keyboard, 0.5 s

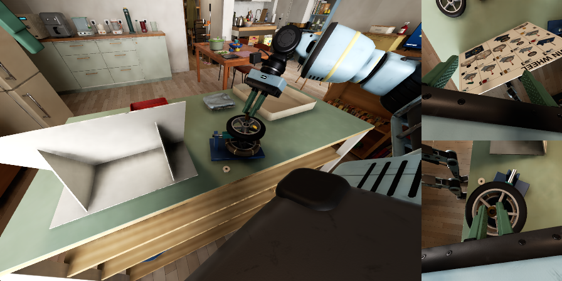R 128 251 409, -41 84 -34, -64 0 76, 17. L -348 40 286, 7 96 28, 97 0 -24, 110. Base. Camera 430, 0 68 73, 100 0 0

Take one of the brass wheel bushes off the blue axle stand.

R> r21 x17
